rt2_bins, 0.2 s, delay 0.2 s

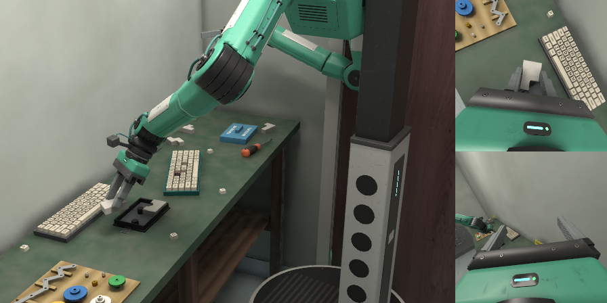R 510 -44 378, 50 86 -2, 86 -50 -4, 110. L 361 620 98, 24 52 -82, 90 -44 -1, 39. Camera -617 1539 801, 51 -76 -40, -83 -55 -1

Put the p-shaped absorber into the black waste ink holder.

0 128 128 128 128 128 128 0 126 111 128 128 128 99 165
